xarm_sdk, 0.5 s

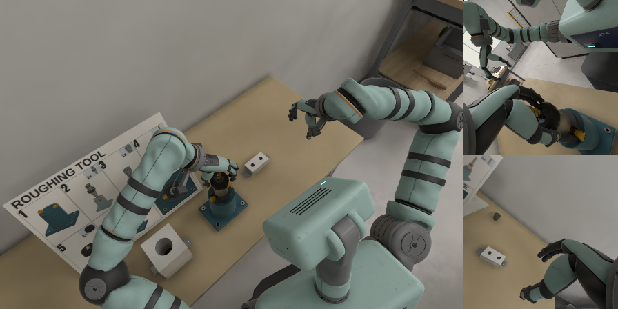R 481 -151 247, 0 0 -100, 100 3 0, 60, tips 13 3 105, 20 76 106, 6 76 105. L 456 107 191, 1 -1 -100, 13 99 0, 53, tips 14 -6 104, 20 -72 105, 5 -72 105. Camera 133 205 816, 51 -21 -83, -43 -90 -3
right.set_servo_cartesian([481.0, -151.4, 246.9, 179.8, 0.0, 91.7])
right.set_gripper_position(635)
right.move_thumb(13.0, 3.0, 104.5)
right.move_index(19.7, 75.6, 105.6)
right.move_middle(5.6, 75.9, 105.2)
left.set_servo_cartesian([455.7, 107.3, 191.5, -179.7, 0.7, 172.8])
left.set_gripper_position(560)
left.move_thumb(14.4, -6.2, 104.4)
left.move_index(20.3, -72.0, 105.5)
left.move_middle(5.1, -71.8, 105.5)

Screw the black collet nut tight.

right.set_servo_cartesian([481.6, -151.5, 246.6, 179.8, 0.0, 91.7])
right.set_gripper_position(637)
right.move_thumb(12.6, 2.3, 104.5)
right.move_index(19.6, 75.5, 105.6)
right.move_middle(5.7, 76.1, 105.2)
left.set_servo_cartesian([457.8, 105.9, 192.7, -179.8, 0.5, 190.0])
left.set_gripper_position(580)
left.move_thumb(13.3, -5.5, 104.4)
left.move_index(20.3, -73.0, 105.5)
left.move_middle(5.0, -72.6, 105.5)
